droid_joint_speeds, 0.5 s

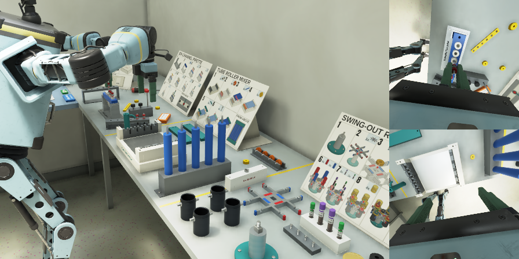R joints 133 72 -101 117 -78 98 -135, 395 -366 1093, 0 0 -100, 0 -100 0, 110. L joints 93 59 -76 119 83 -94 -31, 418 277 967, 0 1 -100, 100 1 0, 11. Torso joints 467. Base. Camera -63 -1651 1508, 42 82 -38, 89 -45 0

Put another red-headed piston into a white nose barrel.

[0.00, 0.00, 0.00, 0.00, 0.00, 0.00, 0.00, 0.00, -0.12, -0.01, -0.05, -0.03, -0.13, 0.11, -0.02, 1.00, 0.000, 0.000, 0.000, 0.000]
